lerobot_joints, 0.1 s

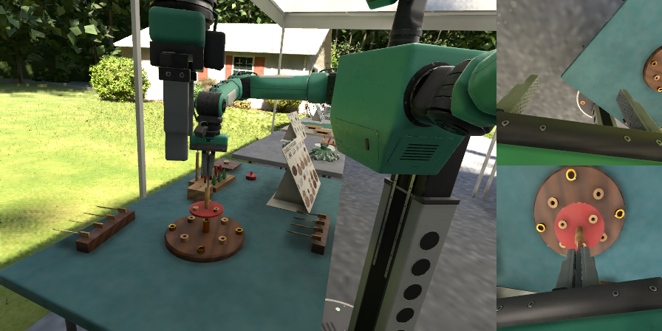R joints 86 34 -97 106 85 -82 -10, 545 -109 238, 0 0 -100, 99 -13 0, 7. L joints 114 58 -101 96 103 -97 38, 588 370 450, 0 0 -100, 0 -100 0, 110. Torso joints 701. Base. Camera 564 685 515, -17 -94 -30, -98 15 8
{"right_j1.pos": 86.5, "right_j2.pos": 33.6, "right_j3.pos": -96.6, "right_j4.pos": 106.0, "right_j5.pos": 84.5, "right_j6.pos": -82.4, "right_j7.pos": -9.8, "right_grip.pos": 7, "left_j1.pos": 113.6, "left_j2.pos": 57.9, "left_j3.pos": -101.4, "left_j4.pos": 96.1, "left_j5.pos": 103.2, "left_j6.pos": -97.3, "left_j7.pos": 37.8, "left_grip.pos": 100, "t1.pos": 700.8, "forward.pos": 0.0, "left.pos": 0.0, "turn_left.pos": 0.0}

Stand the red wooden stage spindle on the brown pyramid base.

{"right_j1.pos": 84.8, "right_j2.pos": 33.3, "right_j3.pos": -97.3, "right_j4.pos": 105.3, "right_j5.pos": 82.9, "right_j6.pos": -81.3, "right_j7.pos": -9.9, "right_grip.pos": 0, "left_j1.pos": 113.5, "left_j2.pos": 57.8, "left_j3.pos": -101.4, "left_j4.pos": 96.0, "left_j5.pos": 103.2, "left_j6.pos": -97.3, "left_j7.pos": 37.8, "left_grip.pos": 100, "t1.pos": 700.8, "forward.pos": 0.0, "left.pos": 0.0, "turn_left.pos": 0.0}
